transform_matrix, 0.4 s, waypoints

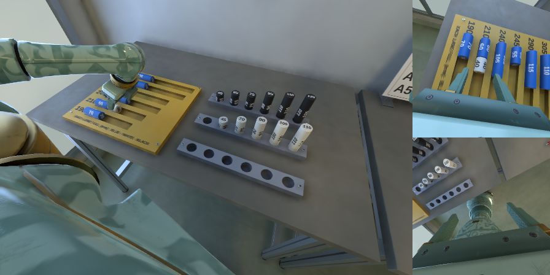R 398 -100 355, 0 0 -100, 0 -100 0, 110. L 332 583 68, -14 56 -82, 97 26 1, 56. Base. Head 38 52. Camera 145 46 465, 49 38 -79, 61 -79 0
right matrix: 1.000 0.000 -0.001 0.398 0.000 -1.000 0.000 -0.100 -0.001 0.000 -1.000 0.355; gripper: 0.110
left matrix: -0.214 0.967 -0.141 0.332 0.789 0.256 0.559 0.583 0.576 0.008 -0.817 0.068; gripper: 0.056
base: 0.000 0.000 0.000
head: 0.661 0.906

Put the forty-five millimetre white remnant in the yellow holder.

right matrix: 1.000 0.000 -0.001 0.399 0.000 -1.000 0.000 -0.100 -0.001 0.000 -1.000 0.354
left matrix: -0.252 0.967 -0.043 0.382 0.953 0.256 0.162 0.488 0.168 0.000 -0.986 0.080
head: 0.660 0.906
